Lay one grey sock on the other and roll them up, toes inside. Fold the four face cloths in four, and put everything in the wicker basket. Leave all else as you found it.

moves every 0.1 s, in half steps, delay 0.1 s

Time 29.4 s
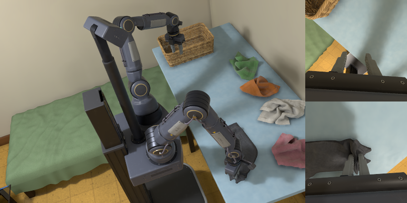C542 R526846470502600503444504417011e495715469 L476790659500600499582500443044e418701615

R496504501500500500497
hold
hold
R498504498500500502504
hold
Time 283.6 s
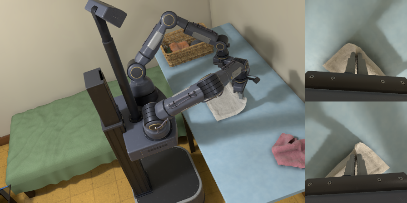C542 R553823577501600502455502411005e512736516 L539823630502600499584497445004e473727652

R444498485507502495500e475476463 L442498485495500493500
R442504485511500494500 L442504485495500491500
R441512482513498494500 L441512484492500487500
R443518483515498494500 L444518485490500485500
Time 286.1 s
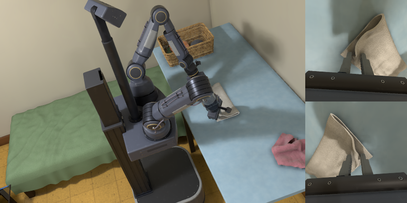C542 R521842568518592536458540419021e500725503 L506842621534591478576459450020e462715649

hold
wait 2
R497492496496500501500 L494490501503500504500
R495482495490500503500e482476518 L491482505505498509500
R493470493485500506500e479476509 L487472510510498513500
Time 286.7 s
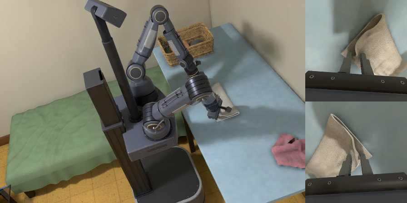C542 R520841568518592534458538418021e499724503 L506841621532592479577462449020e461715650

R491464489481500511500 L487464510513500519500e465496539
R495456480479498511500 L493456505515504520500e470498536
R503450475477494511500 L498452502515510520500e479498521
R516446470479490509500 L509452495513514519500
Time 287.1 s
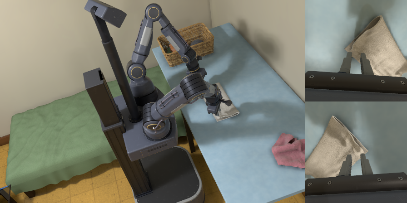C542 R520833564511597520457523413021e494720502 L504833623519597488581477445020e454714657

R529446462483490508500 L519454489512518517500
R538450455483490508500 L524460487512520515500
R542456452485488508500 L526464484510520513500
R540464454489490506500 L524474485507518509500
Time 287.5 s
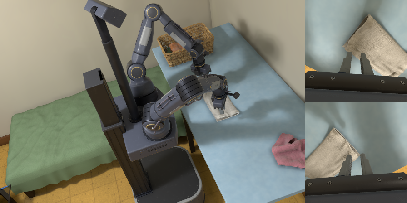C542 R527822556504600508463509408021e490718498 L509823621507600495574492434020e455714657

R536470453492492503500 L518480484505518505500
R536474451496492501500 L516484482504518503500
R534478451498494498500 L515486480502518502500
R535478447498494498500 L517486478500518500500
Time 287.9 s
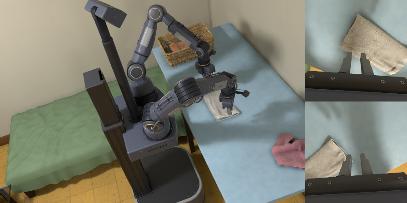C542 R535816546501600504469504405021e488718494 L513819617502600498565497424020e459715655

R533478447498494500500e495506478 L515486480500518500500
R535478445498494500500e497510478 L515488478502518500500
R535482443498494500500 L515488476502518500500
R535482441498494500500 L515488474500518500500
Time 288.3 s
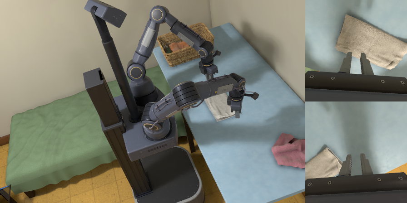C542 R543811534501600503473503404021e486719490 L517817612501600499554498416020e462717653

R534484439498496500500 L512490472500518500500
R532486437498496500500 L510492472500518500500
R534488435498494498500 L510492470502518500500
R534488433498494498500 L510494468502516500500
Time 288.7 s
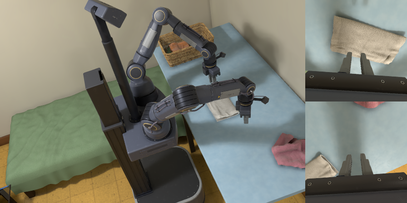C542 R550808520500600502477502403021e485720487 L520815606501600499542499409020e465718650

R532490433498494500500 L508494469500516500500e521514489
R528494438498494500500 L504496471500516500500
R525496444e510522481 L503498475500514500500
R519496457500496500500e508518485 L501498480500510500500
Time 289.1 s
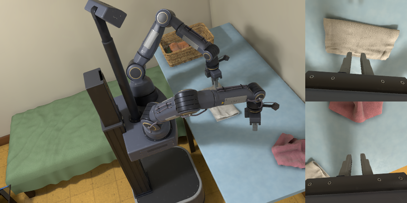C542 R557807506500600501481501402021e486723484 L522814599500600500531499405020e469720647

R512498468e507512491 L500498486500508500500
R504498487e504506497 L499498494
hold
hold
